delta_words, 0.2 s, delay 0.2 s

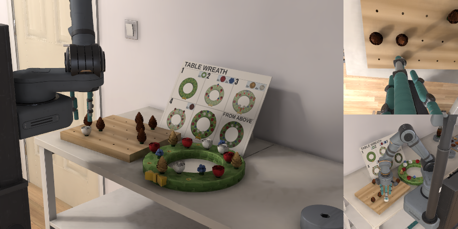R -311 541 1703, 1 100 0, 99 -1 13, 49. Camera 649, 0 30 95, 100 -1 0

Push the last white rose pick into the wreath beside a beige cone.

R right 2 down 12 tipaway 0
